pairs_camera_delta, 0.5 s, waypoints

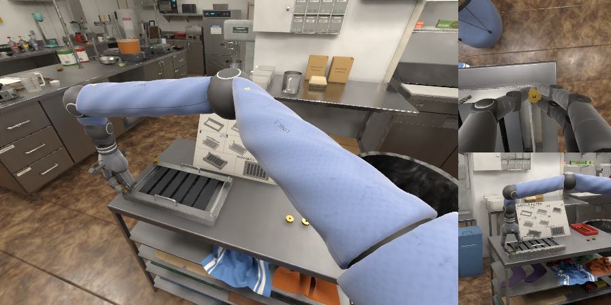R -412 137 788, 0 81 59, -90 -26 36, 14, tips 0 -22 176, 15 14 177, -15 14 178. Head -9 35. Camera 634, 0 -81 -58

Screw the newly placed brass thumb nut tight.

position x=-1 y=+1 z=+0 rotation rx=+0.0 ry=+31.2 rz=+22.7 grip=-14 thumb thumb_x=+0 thumb_y=+10 thumb_z=-3 index index_x=+0 index_y=-6 index_z=-2 middle middle_x=+0 middle_y=-5 middle_z=-2
